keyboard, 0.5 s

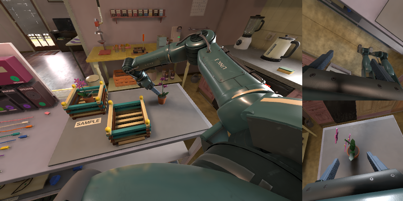R 25 367 502, 61 77 20, 32 0 -95, 82. L -445 323 -41, 0 100 -1, 86 0 52, 110. Base. Head -31 43. Camera 513, 0 68 73, 100 0 0

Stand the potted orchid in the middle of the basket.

R> f15 w1
